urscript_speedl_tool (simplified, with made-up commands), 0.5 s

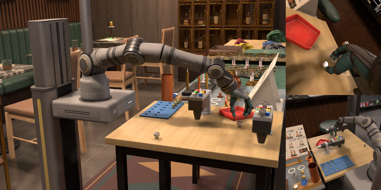R 369 437 1331, -1 100 0, 99 1 12, 32, tips 13 17 104, 20 61 105, 5 61 105. Base. Camera 488, -1 25 97, 100 3 0

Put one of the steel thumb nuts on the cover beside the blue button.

speedl(in_tool([0.002, 0.000, 0.007, 0.00, 0.00, 0.00]), a=5)
rq_move(155)
set_thumb([0.000, 0.000, 0.000])
set_index([0.000, 0.000, 0.000])
set_middle([0.000, 0.000, 0.000])
set_base([0.000, 0.000, 0.000])
